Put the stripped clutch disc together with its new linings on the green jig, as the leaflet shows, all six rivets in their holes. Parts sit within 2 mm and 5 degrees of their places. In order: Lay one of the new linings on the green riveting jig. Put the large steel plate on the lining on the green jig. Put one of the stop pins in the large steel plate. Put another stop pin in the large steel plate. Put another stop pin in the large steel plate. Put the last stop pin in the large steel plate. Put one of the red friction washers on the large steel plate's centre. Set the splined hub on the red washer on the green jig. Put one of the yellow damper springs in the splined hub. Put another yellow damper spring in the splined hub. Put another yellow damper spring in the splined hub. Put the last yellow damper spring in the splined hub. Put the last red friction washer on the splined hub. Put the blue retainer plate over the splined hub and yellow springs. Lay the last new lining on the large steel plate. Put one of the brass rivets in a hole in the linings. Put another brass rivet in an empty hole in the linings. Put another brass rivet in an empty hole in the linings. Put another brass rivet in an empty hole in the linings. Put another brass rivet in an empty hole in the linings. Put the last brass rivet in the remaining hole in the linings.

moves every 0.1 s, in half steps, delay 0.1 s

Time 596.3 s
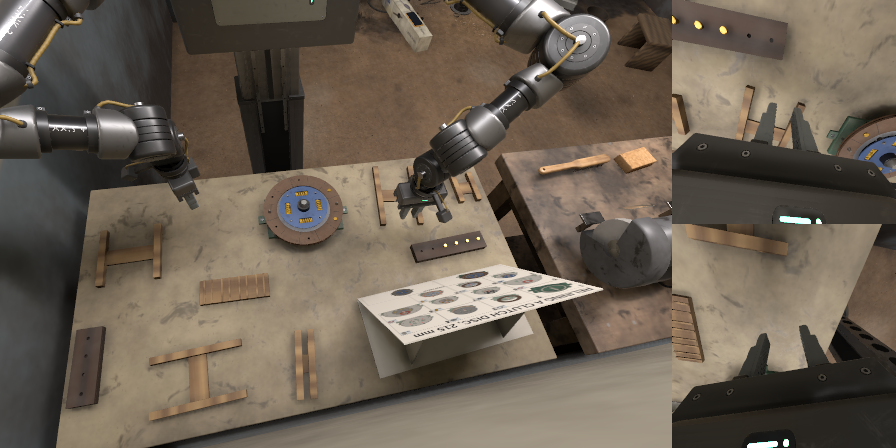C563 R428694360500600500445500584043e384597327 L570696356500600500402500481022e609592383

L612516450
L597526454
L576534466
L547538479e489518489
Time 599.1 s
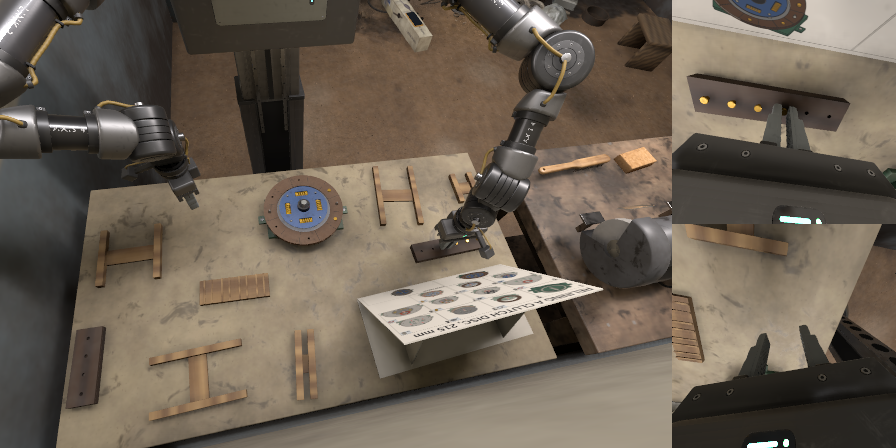C563 R428694360500600500445500584043e384597327 L596712344500600500402500481008e610600386

L500474500
L500466502
L498446502
L488428501
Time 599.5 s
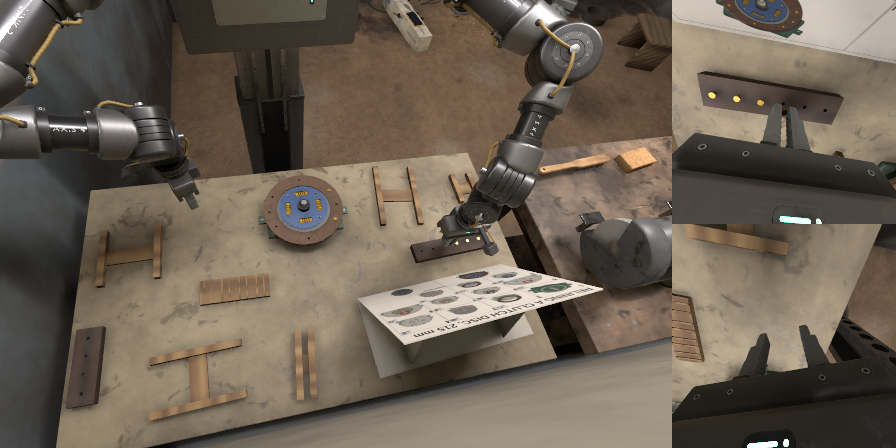C563 R428694360500600500445500584043e384597327 L596707344500600500402500481008e612597387

L454428499
L420438499
L392458498e468478458
L380476497
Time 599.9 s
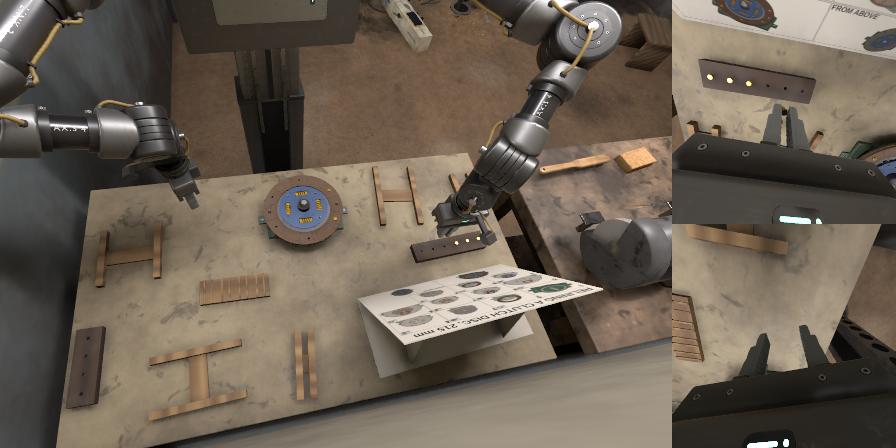C563 R428694361500600500445500584043e384597327 L585693344500600499402500481008e613589386

L373492499
L375498499
L377500501
L375500499
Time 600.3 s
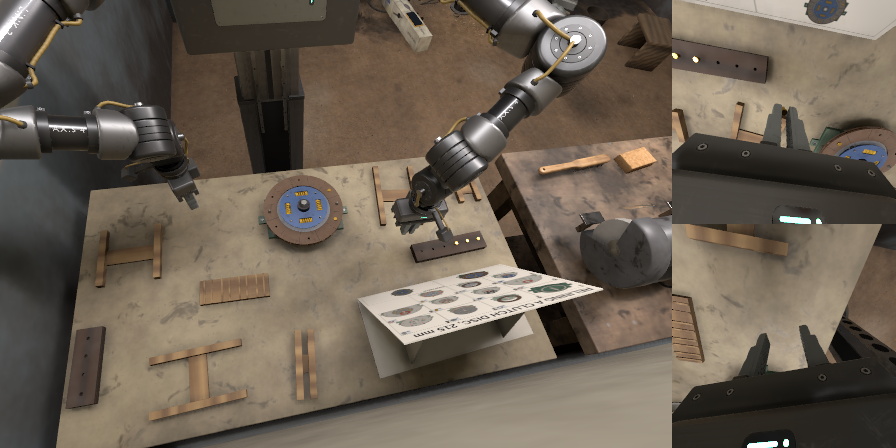C563 R428694360500600500445500584043e384597327 L560691343500600500402500481008e603589376

L375500501e416508441
L377500499
L375500499
L373500499
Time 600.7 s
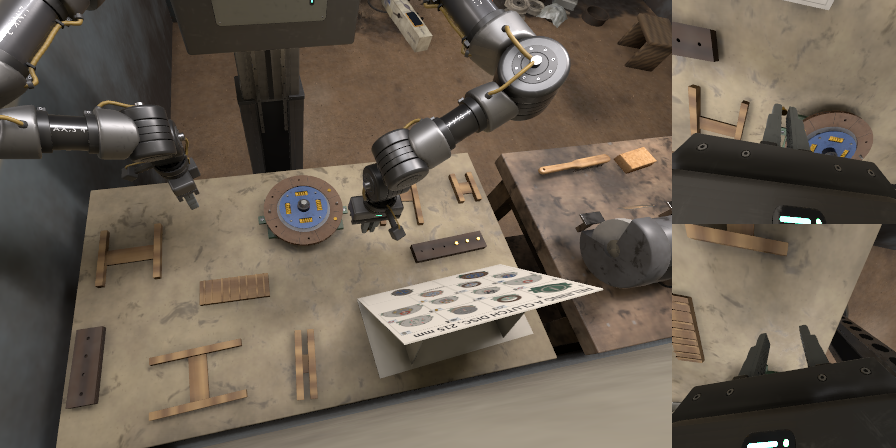C563 R428694360500600500445500584043e384597327 L535691343500600500402500481008e586591364

L377504499
L379512499
L400532499
L424550500
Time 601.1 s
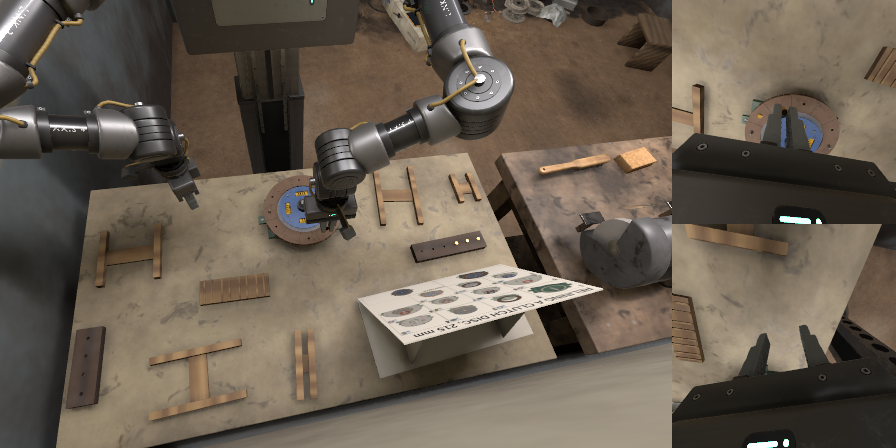C563 R428694360500600500445500584043e384597327 L510693343500600500402500481008e565595355

L460554500
L484546500
L500528500
hold
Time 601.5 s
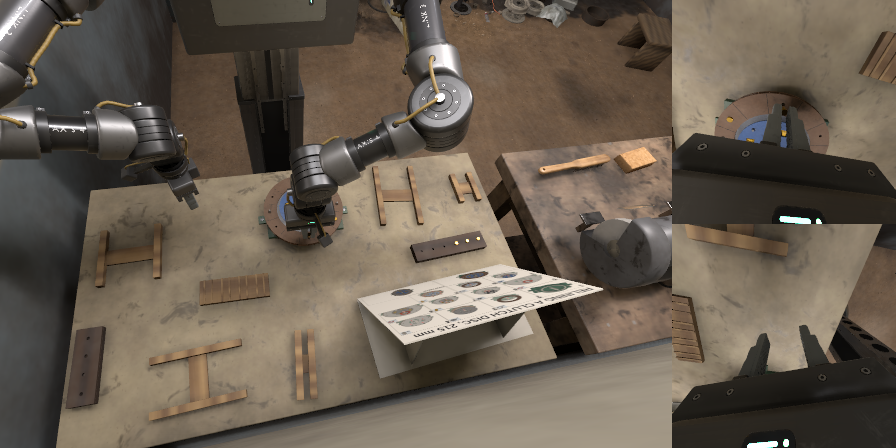C563 R428694360500600500445500584043e384597327 L502703343500600500402500481008e554603355

hold
hold
hold
L500502500
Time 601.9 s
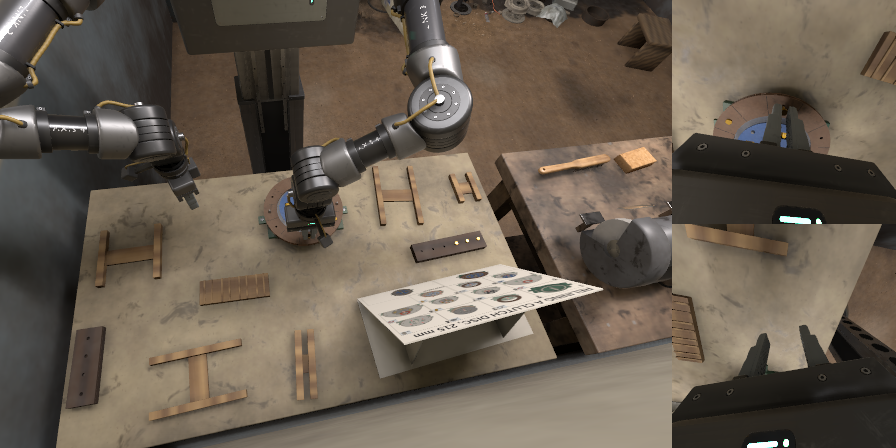C563 R428694360500600500445500584043e384597327 L502703343500600500402500481008e554604355

L500506500
L500510502
L500510502
L500510500
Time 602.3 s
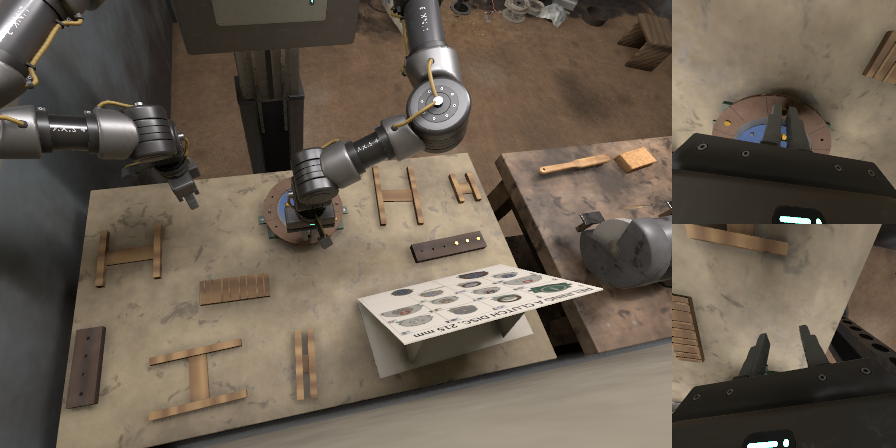C563 R428694360500600500445500584043e384597327 L502705343500600500402500481008e553605355

L500510500
L500510500
L500510500
hold
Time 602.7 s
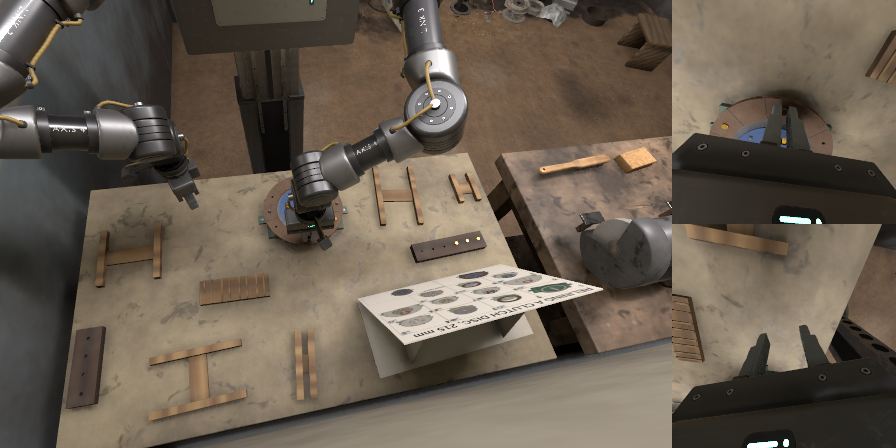C563 R428694360500600500445500584043e384597327 L502707343500600500402500481008e553607355

L500504500
hold
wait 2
L500500500500500500510
hold
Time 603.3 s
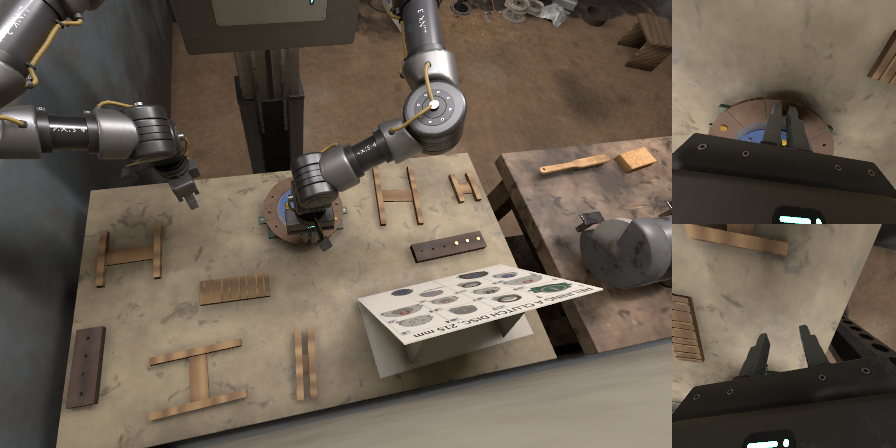C563 R428694360500600500445500584043e384597327 L502708343500600500402500481008e553607356

hold
hold
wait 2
L502486502e502484496
L504462500
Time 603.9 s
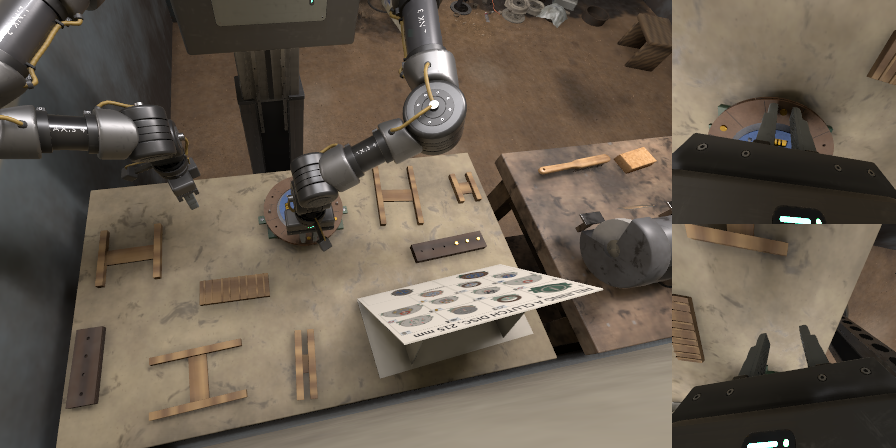C563 R428694360500600500445500584043e384597327 L502708343500600500402500481018e553607356

L524442501
L556438500
L594452502
L618476505
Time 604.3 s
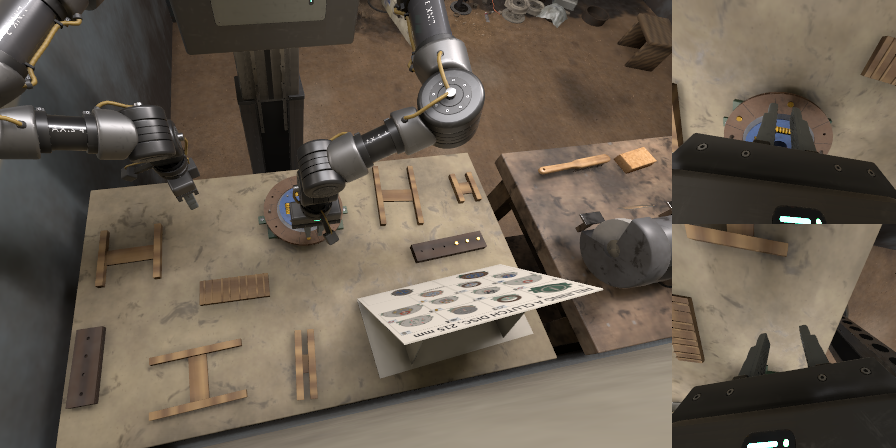C563 R428694360500600500445500584043e384597327 L507698343500600500402500481018e559600355

L630496506502500500503
L630504504e606484543
L630504504500500500500e601482549
L628502504e597482555
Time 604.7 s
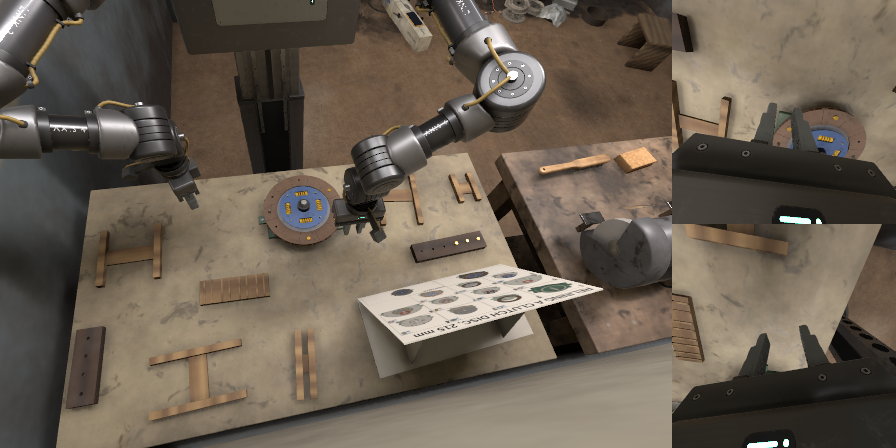C563 R428694360500600500445500584043e384597327 L532695344500600500402500481021e581595362

L630502506e592486560
L632504506e582488561
L630506504e574490562
L632504504e566490561
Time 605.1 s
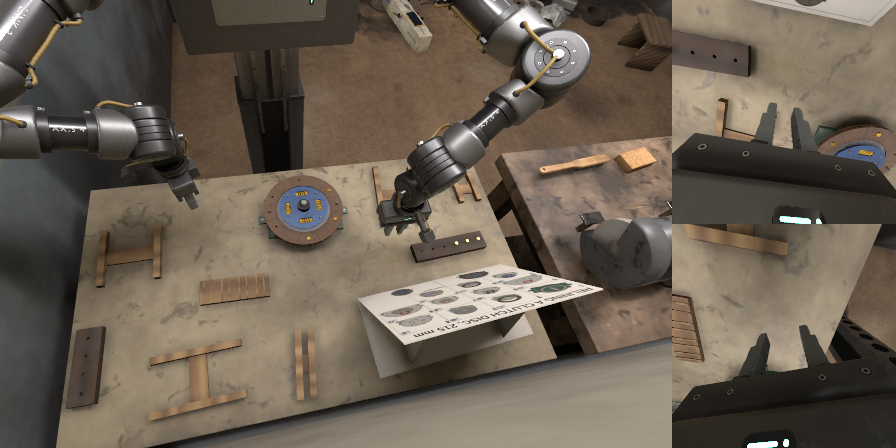C563 R428694360500600500445500584043e384597327 L558696345500600500402500481021e600592373

L632506504e560490561
L628510504e549492553
L622518503
L610524502
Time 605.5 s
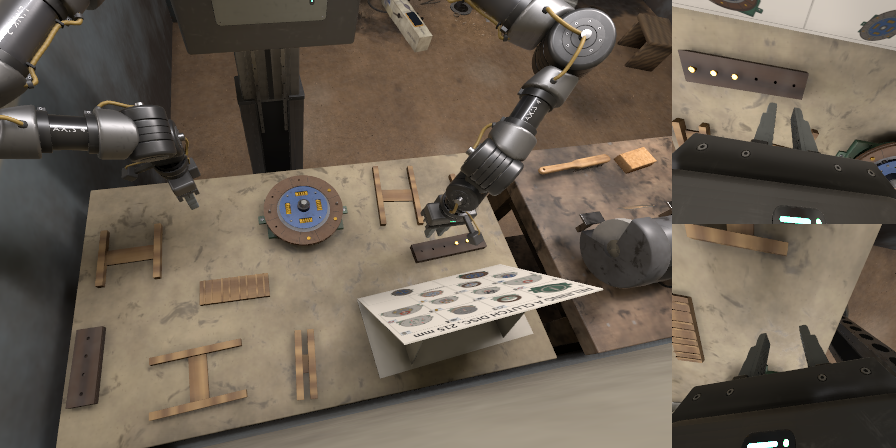C563 R428694360500600500445500584043e384597327 L585698346500600500402500481021e612590385

L584532503
L552538502
L524532503
L508516501
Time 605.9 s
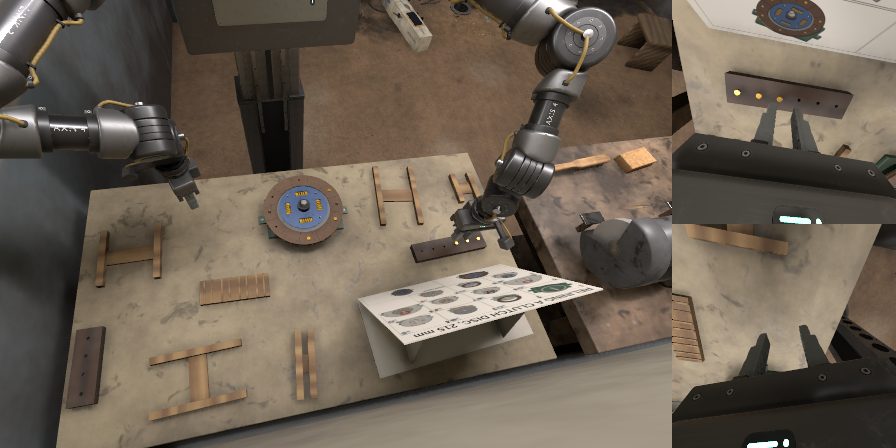C563 R428694360500600500445500584043e384597327 L603704346500600500402500481021e615593390

L500504500
hold
hold
L500512500
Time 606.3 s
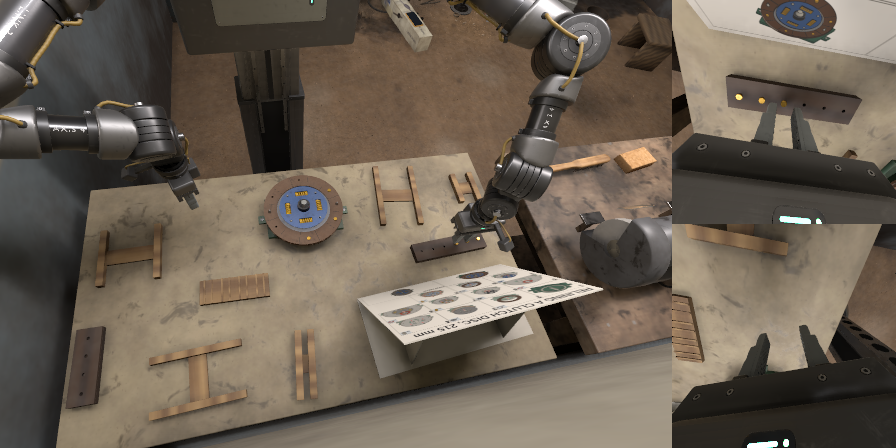C563 R428694360500600500445500584043e384597327 L604706346500600500402500481021e615595390

L500524498
L500528500
L500524500
L498518500
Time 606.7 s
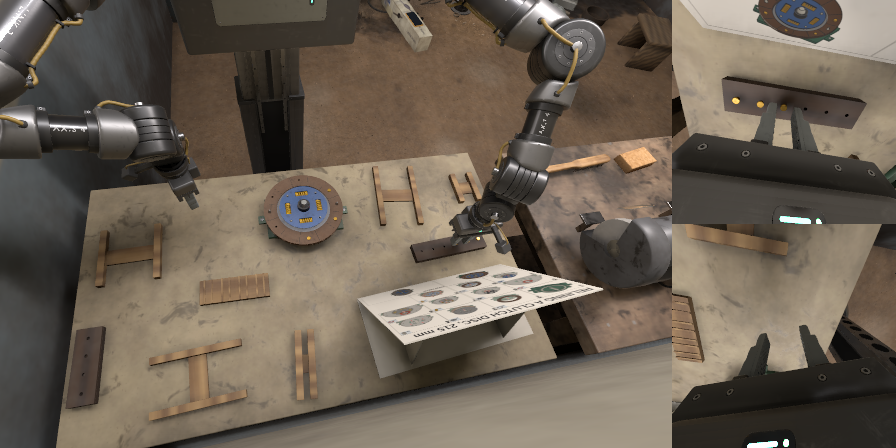C563 R428694360500600500445500584043e384597327 L604710346500600500402500481021e614597390

L498512500
hold
hold
L500500500500500500478
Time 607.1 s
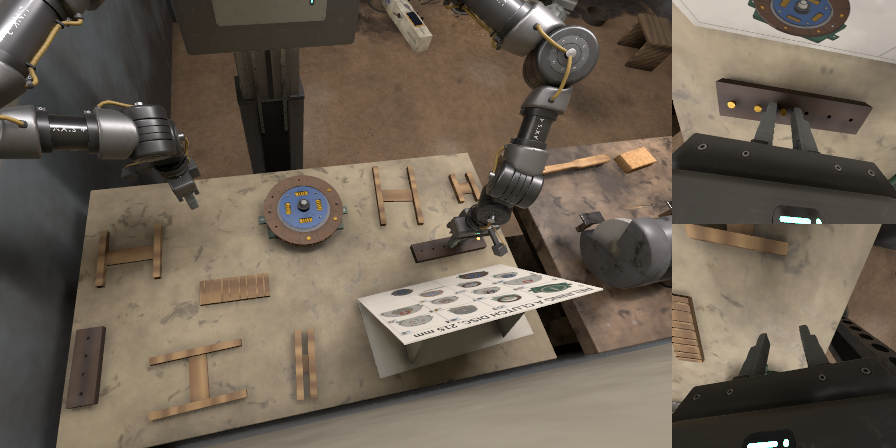C563 R428694360500600500445500584043e384597327 L604713346500600500402500481021e613599389

hold
hold
hold
hold
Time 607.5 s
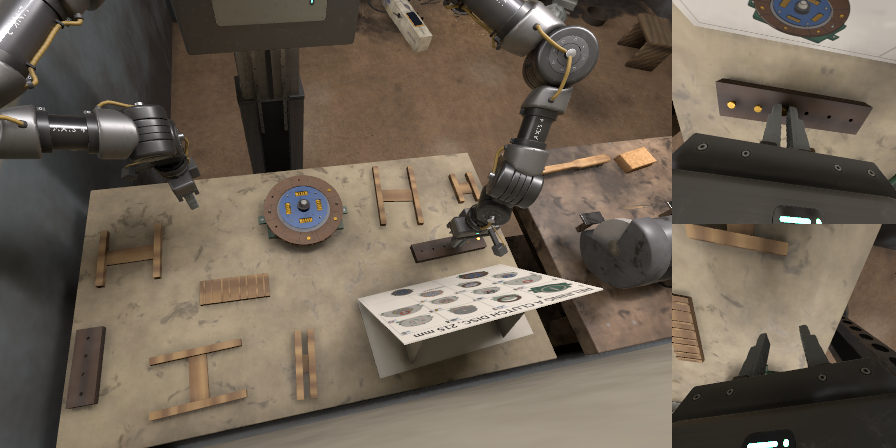C563 R428694360500600500445500584043e384597327 L604713346500600500402500481008e613599389

hold
L500494502
L500486502
L500474500
L500464500
L496444502
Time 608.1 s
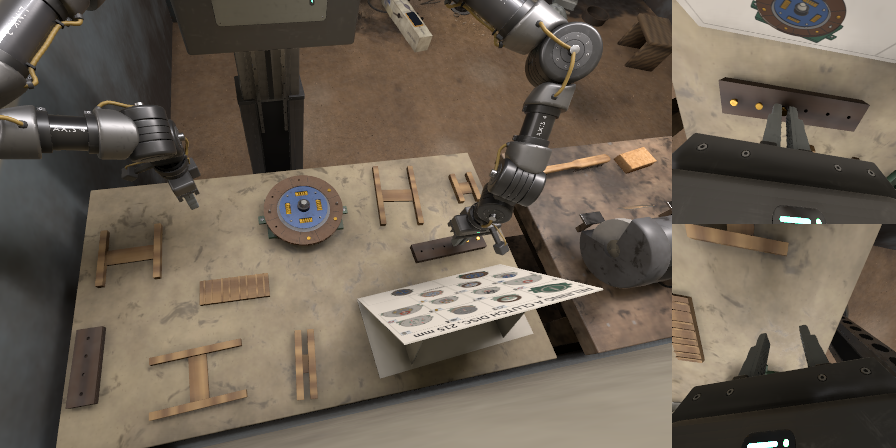C563 R428694360500600500445500584043e384597327 L604710346500600500402500481008e614598390

L489428505e517448512
L458426516
L425436528
L399458538
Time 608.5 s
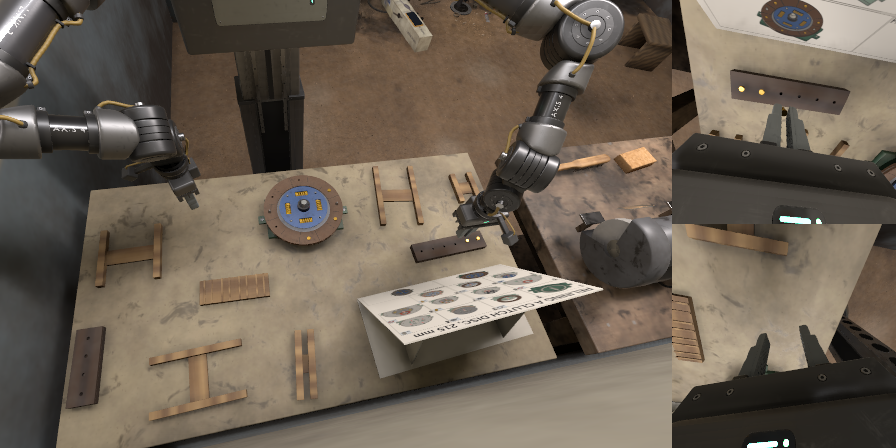C563 R428694360500600500445500584043e384597327 L601697347500600500402500481008e617589392

L389478540
L382494546
L385498544e468508458
L385500544e455510447
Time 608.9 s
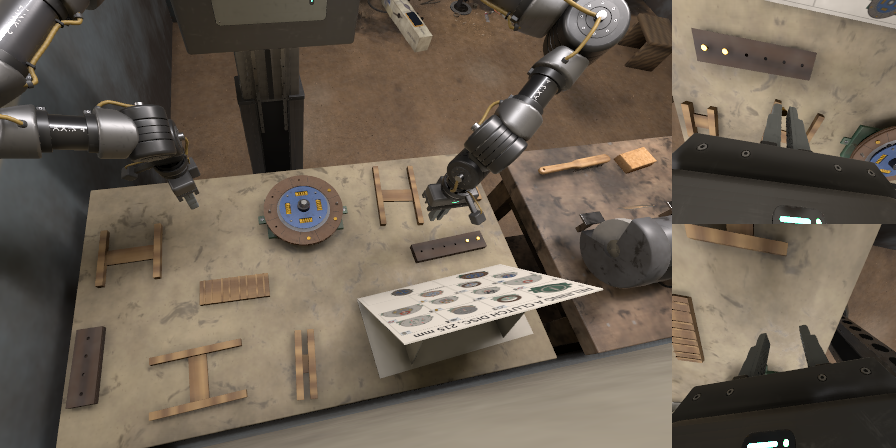C563 R428694360500600500445500584043e384597327 L579691355500600500402500481008e616587390

L385500544
L382500546
L382500546
L385500544
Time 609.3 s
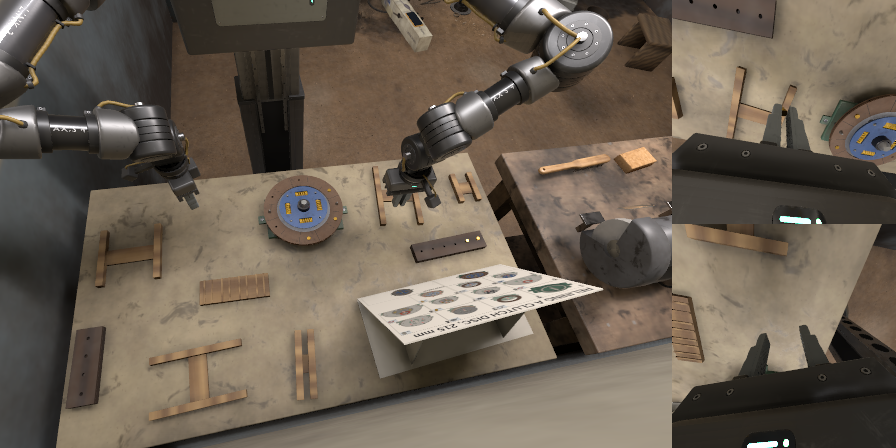C563 R428694360500600500445500584043e384597327 L556691364500600500402500481008e606590379

L385500542e399520427
L383500544
L385500544
L384500546
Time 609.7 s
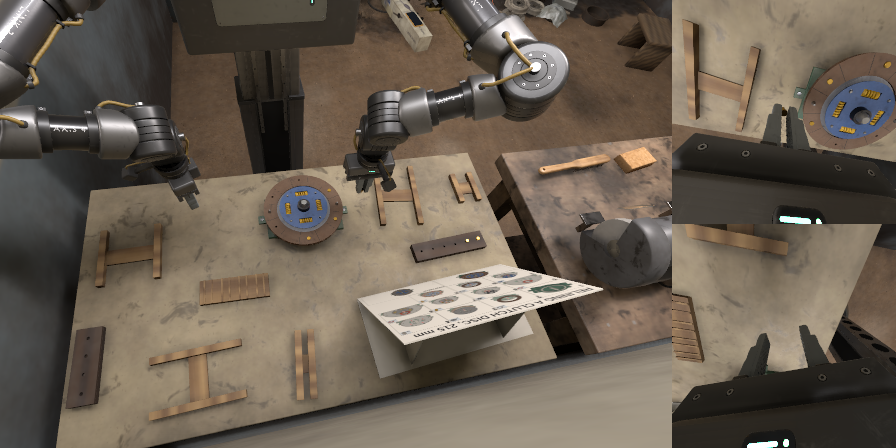C563 R428694360500600500445500584043e384597327 L532691373500600500402500481008e586595364

L384500546
L387504544e345506461
L391512543e344500473
L410530535e376520493
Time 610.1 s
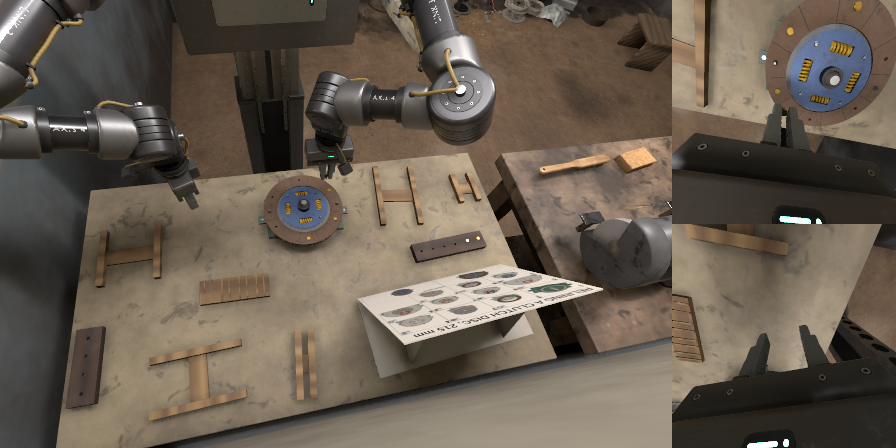C563 R428694360500600500445500584043e384597327 L509692382500600500402500481008e557599354

L431548527e419546507
L460554516
L485548506e492554515
L500528502e509536511
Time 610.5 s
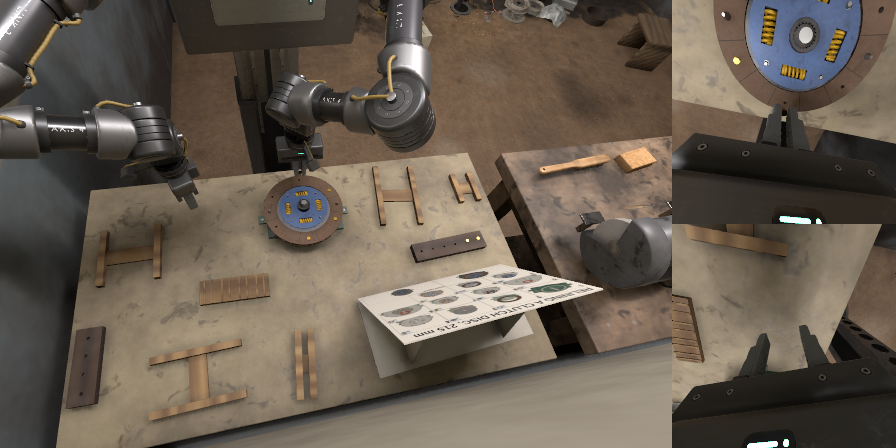C563 R428694360500600500445500584043e384597327 L494700388501600500402501481008e537606354

Le510518505
hold
hold
hold
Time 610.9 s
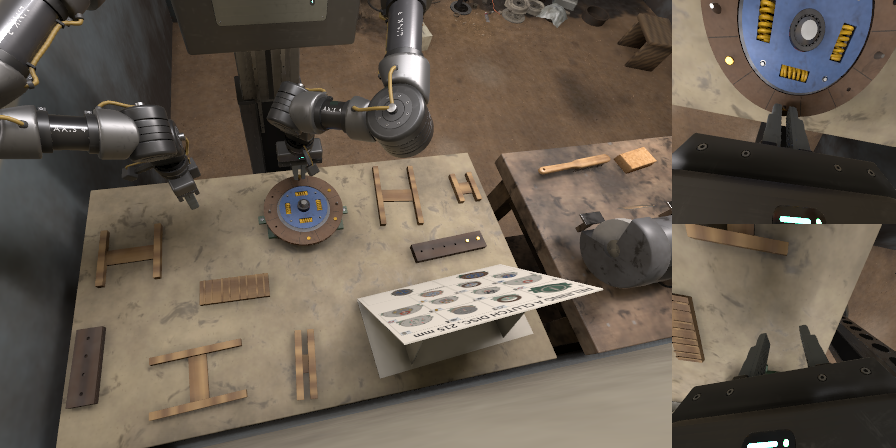C563 R428694360500600500445500584043e384597327 L494704388500600500402500481008e539610355

L500502500
L500506500
L500508500
L500510500
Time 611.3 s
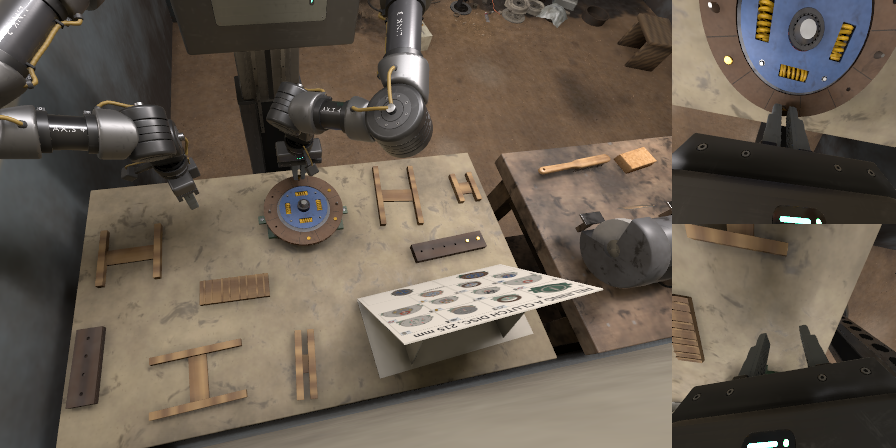C563 R428694360500600500445500584043e384597327 L494704388500600500402500481008e539611356

L500510500
L500510500
L500510500
L502510500
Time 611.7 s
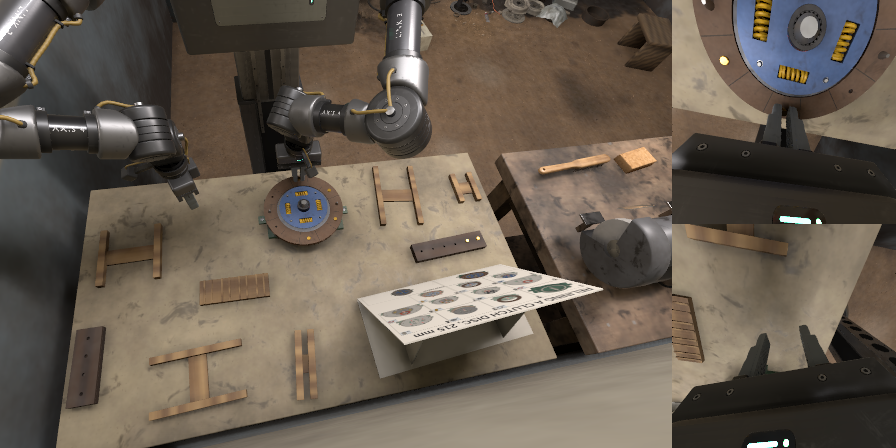C563 R428694360500600500445500584043e384597327 L493706388500600500402500481008e539612356

hold
hold
L500502500
hold
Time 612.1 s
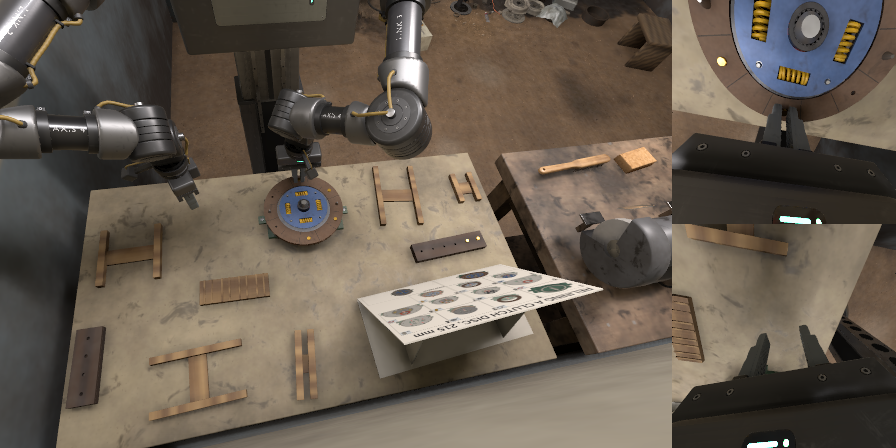C563 R428694360500600500445500584043e384597327 L493707388500600500402500481008e539613356

hold
L500498500500500500510
hold
hold
L500500502
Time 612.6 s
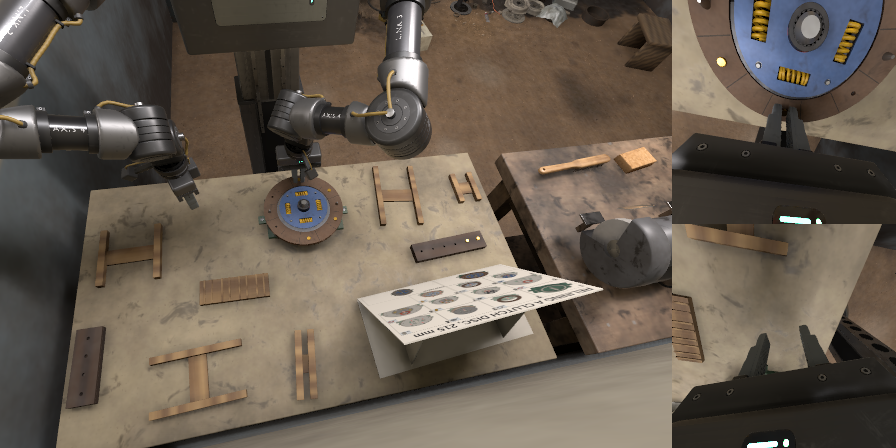C563 R428694360500600500445500584043e384597327 L493707388500600500402500481014e539613356

L502496502
L502476500
L508452497
L536440488
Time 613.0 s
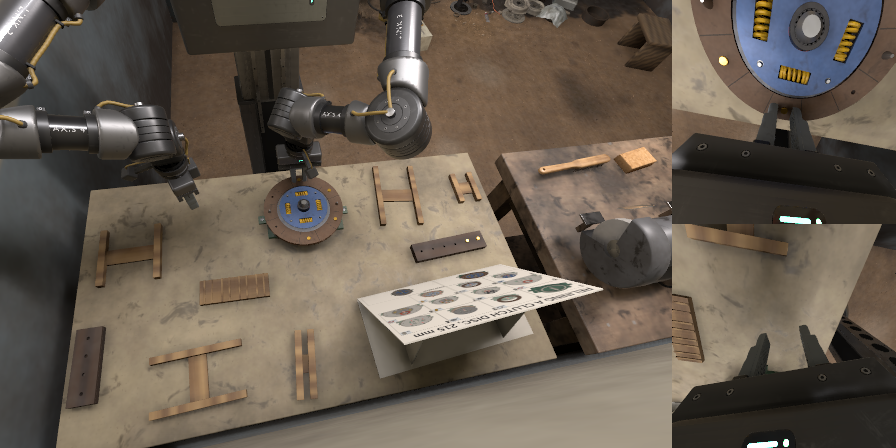C563 R428694360500600500445500584043e384597327 L494706388500600500402500481018e539612356

L567444477
L598464466
L615486462500500500503
L625500459e651476532
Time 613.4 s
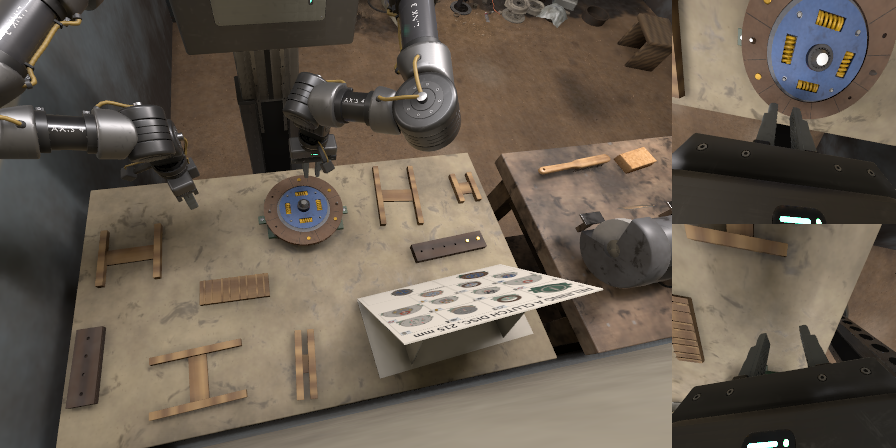C563 R428694360500600500445500584043e384597327 L505695384500600500402500481018e552602354

L623504461e648474544
L621502461e641470555
L619502460
L619502458
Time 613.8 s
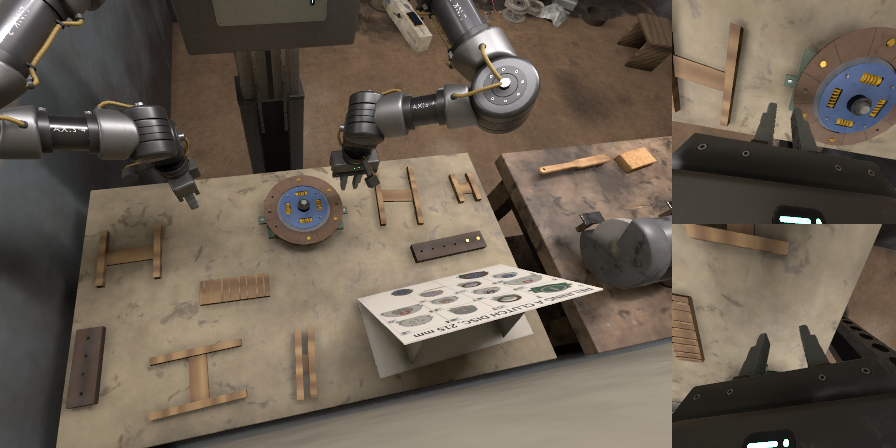C563 R428694360500600500445500584043e384597327 L530695376500600500402500481021e582597363

L623504459
L623504459
L623502459
L619502460e563478565
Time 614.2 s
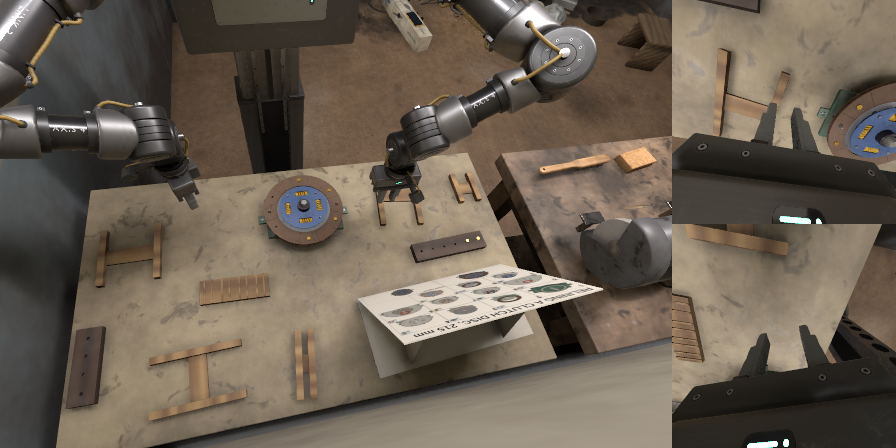C563 R428694360500600500445500584043e384597327 L555696367500600500402500481021e605592378

L619502460
L621502459e546496559
L621504459
L623510461
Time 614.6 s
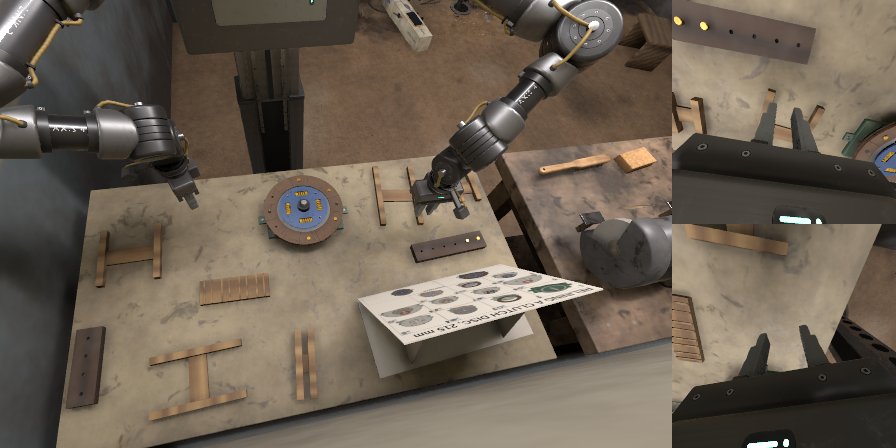C563 R428694360500600500445500584043e384597327 L579696359500600500402500481021e616589391

L619514460
L609522463
L592528470
L559534478
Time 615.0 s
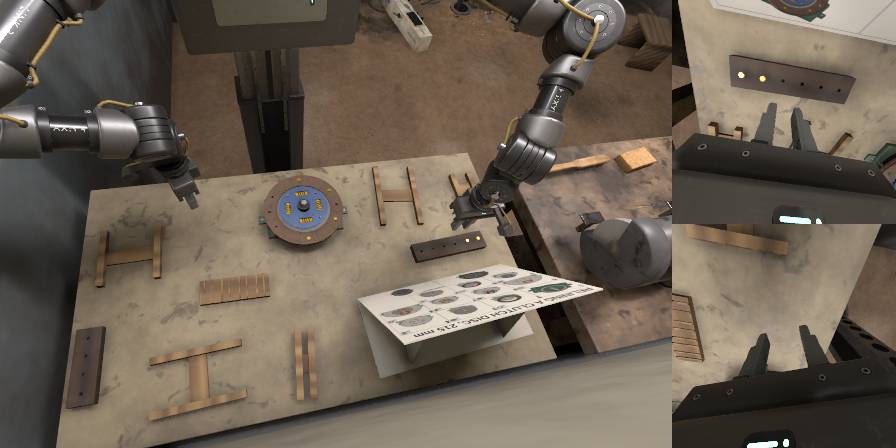C563 R428694360500600500445500584043e384597327 L604699351500600500402500481021e619590396

L533536489
L513524495
hold
hold
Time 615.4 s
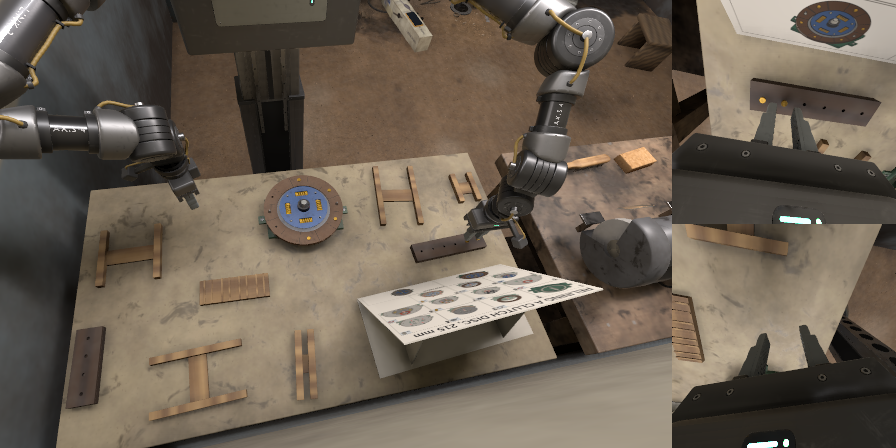C563 R428694360500600500445500584043e384597327 L613706348500600500402500481021e618595394

hold
hold
hold
L498500498
hold
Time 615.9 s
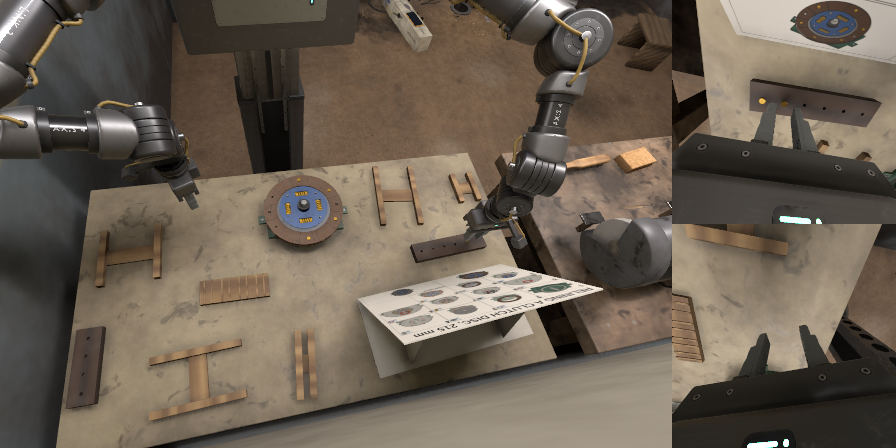C563 R428694360500600500445500584043e384597327 L613706348500600500402500481021e618595394

hold
L500500500
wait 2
L500512502
L500524502
